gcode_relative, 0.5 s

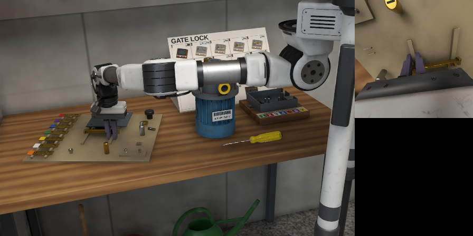R 857 39 21, 1 -1 -100, 92 40 1, 10. Base. Camera 10 1050 663, 46 -79 -41, -88 -48 -5

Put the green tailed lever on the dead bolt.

G91 G1 X-33.4 Y-0.7 Z0.0 A0.0 B0.0 C0.0 S0.2
